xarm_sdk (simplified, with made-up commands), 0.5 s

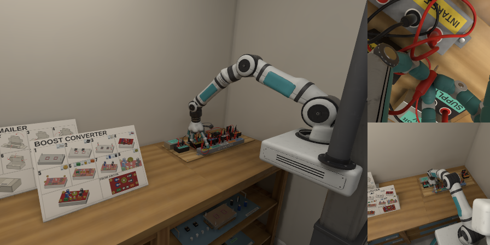R 718 31 82, 6 -17 -98, 32 94 -14, 11, tips 0 -13 132, 102 -33 138, 9 12 133, -8 11 132, -102 -33 138. Base. Camera -201 865 570, 76 -59 -28, -61 -79 4
arm.set_servo_cartesian([718.5, 31.4, 81.7, -171.9, 6.1, 162.3])
arm.set_gripper_position(62)
arm.move_thumb(0.0, -12.8, 132.0)
arm.move_index(101.5, -33.1, 137.7)
arm.move_middle(8.6, 11.6, 133.0)
arm.move_ring(-8.5, 11.0, 132.3)
arm.move_little(-102.3, -32.8, 137.8)
base.move(0.0, 0.0, 0.0)

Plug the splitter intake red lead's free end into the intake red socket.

arm.set_servo_cartesian([766.1, -2.7, 145.3, -176.6, 10.8, 135.9])
arm.set_gripper_position(49)
arm.move_thumb(0.0, -12.2, 131.1)
arm.move_index(102.2, -33.3, 137.3)
arm.move_middle(7.4, 10.6, 131.3)
arm.move_ring(-7.9, 10.9, 131.2)
arm.move_little(-102.6, -33.3, 137.4)
base.move(0.0, 0.2, 0.0)
